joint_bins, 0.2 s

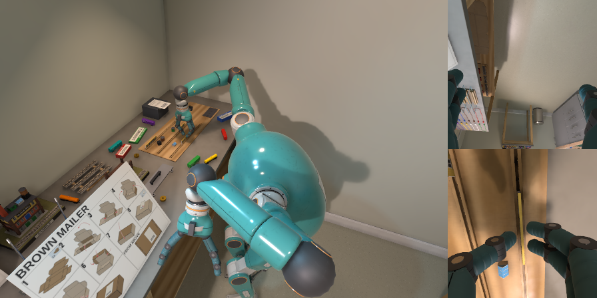R joints 99 117 -76 123 -71 83 54, 355 -419 49, -8 3 -100, -90 44 9, 11, tips 0 -15 145, 12 13 146, -12 13 146. L joints 57 129 3 138 -64 104 -145, 299 381 207, 12 47 -88, -96 27 1, 126, tips 0 75 145, 12 -74 147, -12 -74 147. Torso joints 388. Base. Camera 273 717 866, -9 -77 -63, -100 6 6

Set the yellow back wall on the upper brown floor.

123 127 124 130 123 119 129 28 128 124 130 128 131 129 128 132 129 128 128 128 128 128 128 128 255 128 128 128 128 128 128 128 128 128 128 128 128 128
